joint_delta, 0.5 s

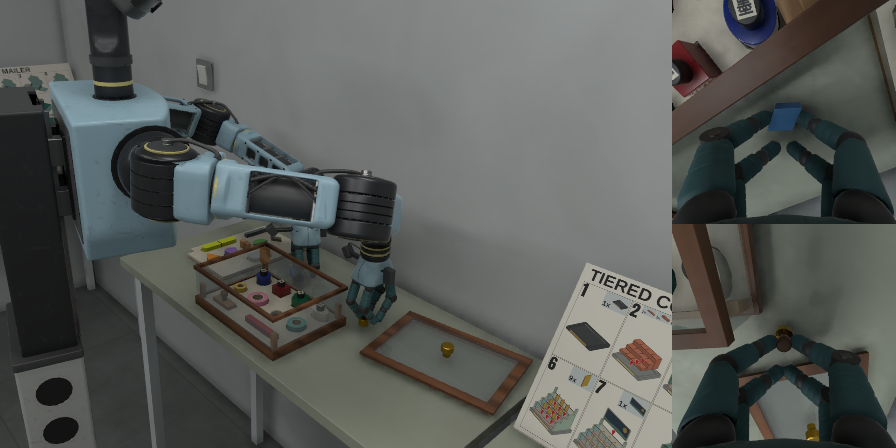R joints 86 34 -111 90 -94 66 -135, 489 -152 41, 0 0 -100, 98 20 0, 11, tips 18 -14 131, 19 14 131, -19 7 128, -19 -8 129. L joints 74 30 -99 92 -106 74 138, 459 95 25, 0 0 -100, 31 95 0, 22, tips 19 19 130, 19 -19 130, -19 -11 128, -19 11 128. Torso joints 745. Base. Camera -111 -1037 704, 46 80 -40, 88 -48 4

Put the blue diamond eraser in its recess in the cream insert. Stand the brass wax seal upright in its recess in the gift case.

R585537543567555591508489t500506498i500490497m500498499r500502499 L561576519562557543442485t500494498i500510497m500501500r500499500 B500500500
